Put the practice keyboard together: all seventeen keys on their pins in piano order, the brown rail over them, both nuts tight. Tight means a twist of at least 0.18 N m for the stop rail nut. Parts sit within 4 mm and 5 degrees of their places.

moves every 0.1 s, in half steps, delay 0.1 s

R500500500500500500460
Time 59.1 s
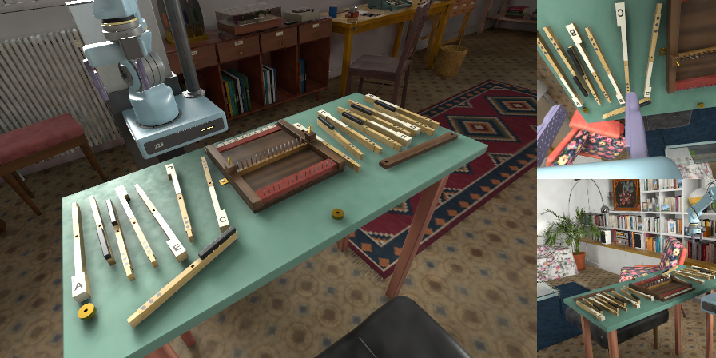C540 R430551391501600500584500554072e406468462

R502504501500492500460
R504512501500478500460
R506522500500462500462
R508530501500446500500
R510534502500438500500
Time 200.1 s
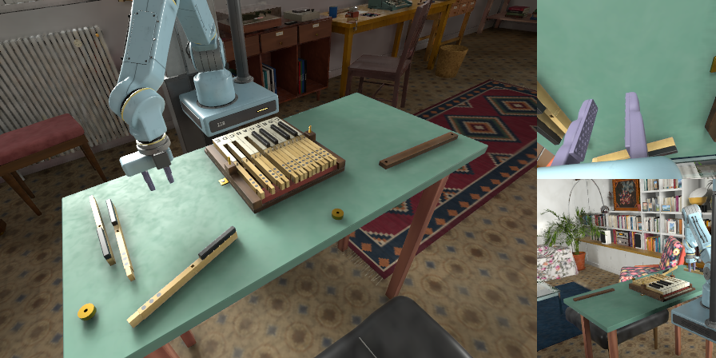C540 R424605372500600500584500555034e446502432

R419514449
R438510460
R455508471
R475506482
R486502491
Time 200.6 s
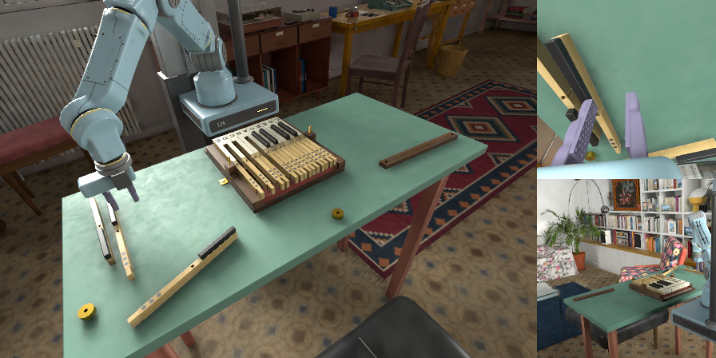C540 R411607364500600500583500555034e436511426

hold
R498500499
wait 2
R495500492500500500482
R487500483
R479502475500502500500
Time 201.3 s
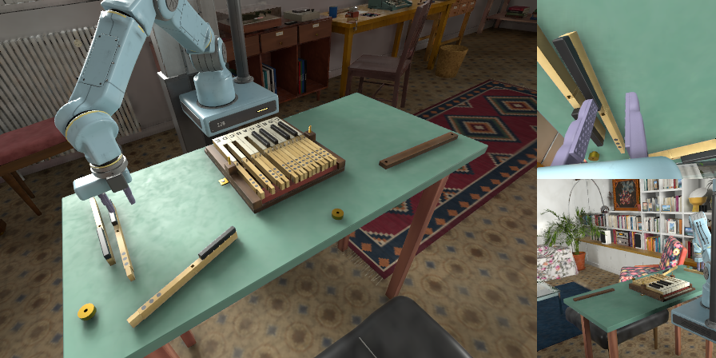C540 R409607362500600500583500556030e435513425

R476502472
R478508473500502500500
R480514478500502500500
R490520488
R498520495
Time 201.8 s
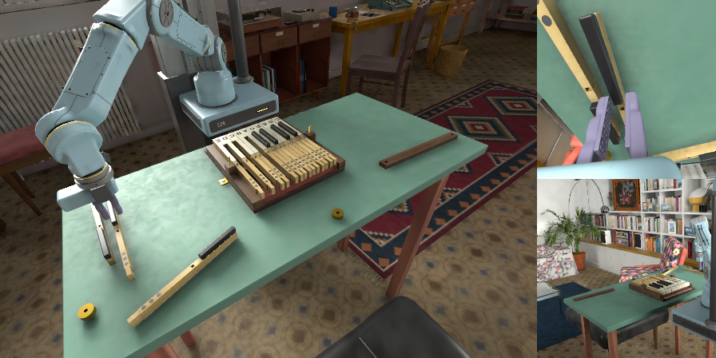C540 R403610355500600500584500554016e431520421

R501514498
R500508500
hold
R502502501
R500502500500500500484
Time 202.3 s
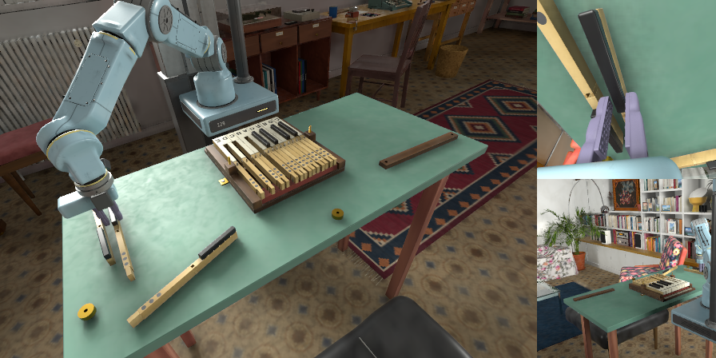C540 R404612355500600500584500554016e431521420

hold
R500500500
hold
hold
hold
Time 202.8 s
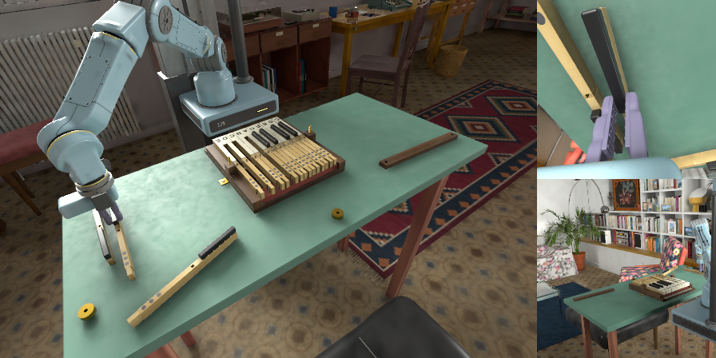C540 R404613355500600500584500554010e431521420

R500496500
R500478500
R504456501
R520442514
R541442528
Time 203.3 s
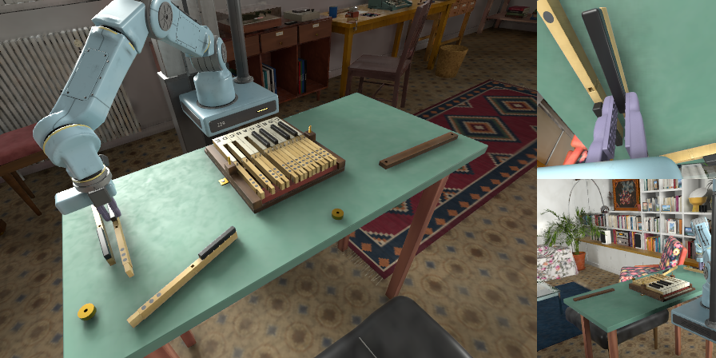C540 R405605356500600500584500554010e433516423

R563454542
R578472554
R585478559498500499500e560440545
R584478561
R587478559
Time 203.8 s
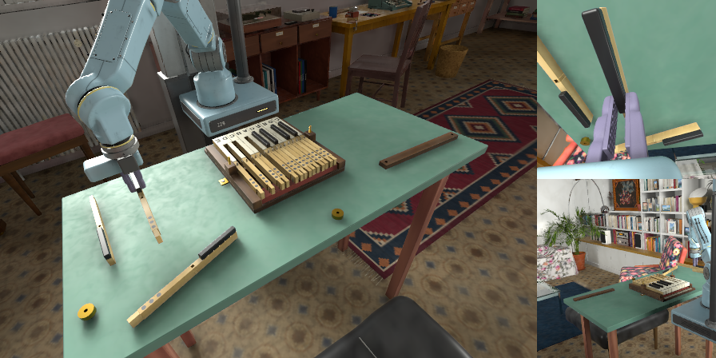C540 R423597369500600499584501554010e446499435

R587478559
R587478559
R585478559500502500500
R585478559
R585480559
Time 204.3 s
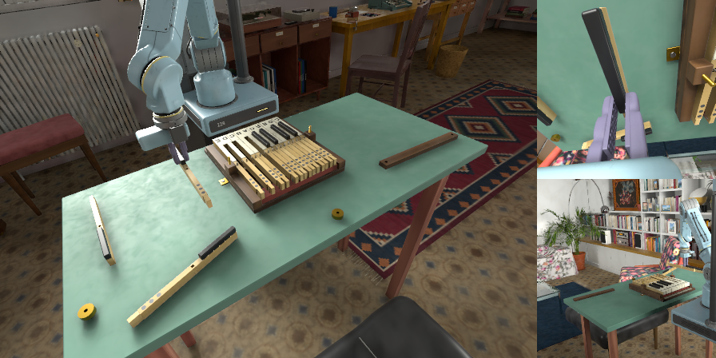C540 R447591385500600499585501553010e459488449

R585482559
R587488559
R587498559498500499500
R585510559
R582520555
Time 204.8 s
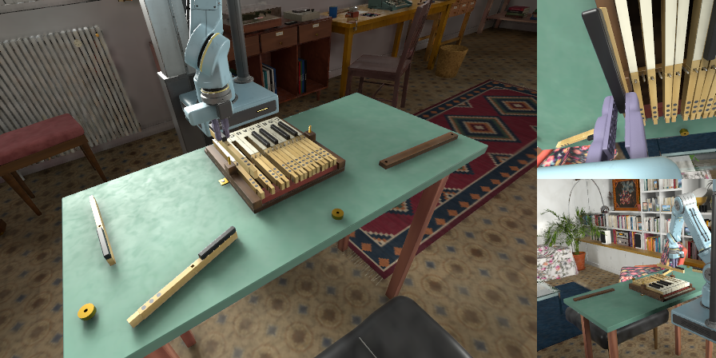C540 R470589401500600498585501553010e468482462

R575526551
R556528540e536506513
R537526526e528508506
R520520514499500497500e515506499
R507512505e506504496
